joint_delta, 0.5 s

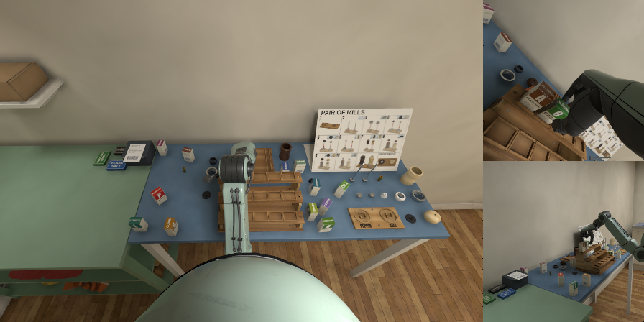R joints -8 9 129 -13 -90 -8, 598 28 208, 20 -24 -95, 98 11 18, 31, tips 19 22 149, 19 91 150, 8 53 89, -13 48 79. Torso joints 722. Base. Head 5 50. Camera 106 6 837, 64 5 -77, 8 -100 0

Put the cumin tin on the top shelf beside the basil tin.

R516544558598405425501t500500500m500499500r500500500 B500500500
